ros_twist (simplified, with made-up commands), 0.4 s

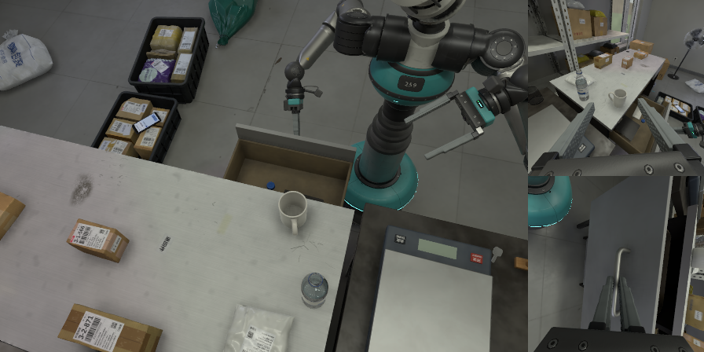R 130 -315 139, 72 22 -66, 68 1 73, 10. L 335 25 557, 49 -76 -42, -78 -60 17, 80. Camera 862 -103 1274, -43 -22 -88, -30 95 -9

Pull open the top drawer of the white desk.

right_twist: {linear: {x: -0.030, y: 0.000, z: 0.000}, angular: {x: 0.00, y: 0.00, z: 0.00}}
right_gripper: {position: 0.000}
left_twist: {linear: {x: 0.000, y: 0.000, z: 0.000}, angular: {x: 0.00, y: 0.00, z: 0.00}}
left_gripper: {position: 0.080}
